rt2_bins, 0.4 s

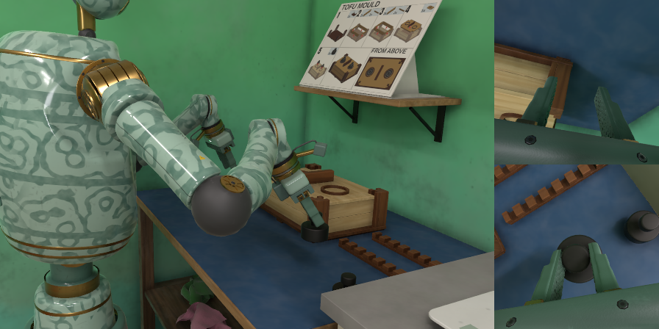R 452 -351 957, 50 -20 -84, -38 -93 0, 29. L 512 155 951, 44 -2 -90, 3 100 -1, 46. Base. Camera -171 -1121 1307, 49 84 -23, 87 -50 2

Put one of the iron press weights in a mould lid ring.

0 128 128 128 128 128 128 211 128 128 128 128 128 128 149 128 128 147
